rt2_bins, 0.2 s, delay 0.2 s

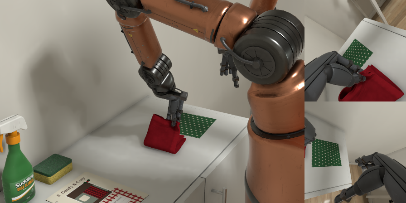R 455 67 199, 0 0 -100, 100 0 0, 81, tips 13 -10 103, 18 89 104, 3 90 105, -11 90 102. L 473 223 74, -3 4 -100, -72 69 5, 1, tips 13 -29 106, 19 -43 106, 4 -42 107, -11 -38 103. Camera -807 615 726, 89 -22 -40, -25 -97 0

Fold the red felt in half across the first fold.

0 128 128 128 128 128 128 0 128 128 128 128 128 128 128 128 128 128 128 128 110 147 125 117 118 128 255 128 128 128 128 128 128 128 128 128 128 128 128
